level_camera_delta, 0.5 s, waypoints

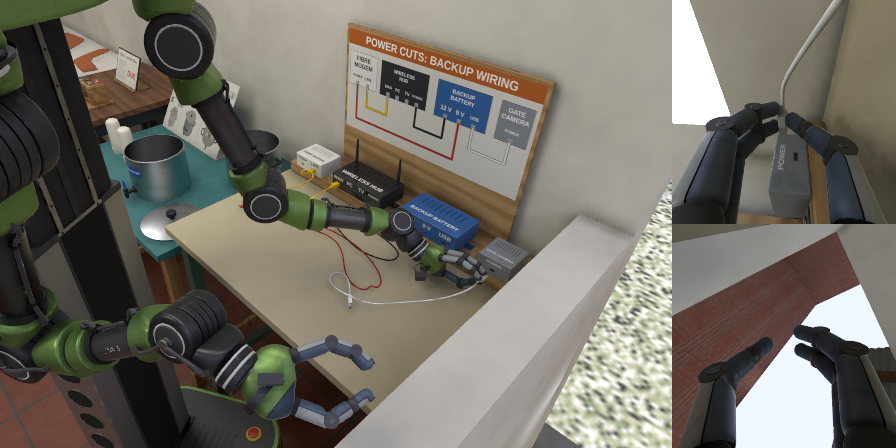R 42 541 376, 99 8 9, -4 -53 85, 22, tips 0 -20 146, 12 19 147, -12 19 147. L 352 792 836, 78 -9 -61, 13 99 3, 4, tips 0 9 145, 12 -13 146, -12 -10 148. Base. Camera 865, 1 61 80, 100 -2 0

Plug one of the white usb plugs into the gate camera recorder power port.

R500500500500500500499t500500500i500499500m500499499 L516517515503500497496t500490496i500506498m500511496 B500500500
